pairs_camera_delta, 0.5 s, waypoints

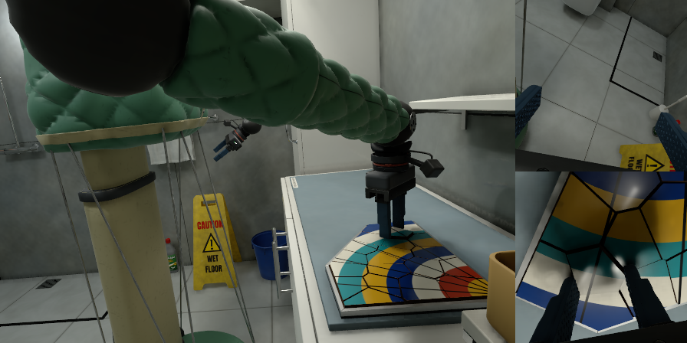R 270 112 614, 11 97 20, -76 21 -62, 44. L -185 -80 1383, -77 62 14, -14 -38 91, 110. Camera 305, -11 -97 -20

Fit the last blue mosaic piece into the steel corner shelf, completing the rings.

R: position x=-1 y=+1 z=+1 grip=+15 | L: position x=+0 y=+0 z=+0
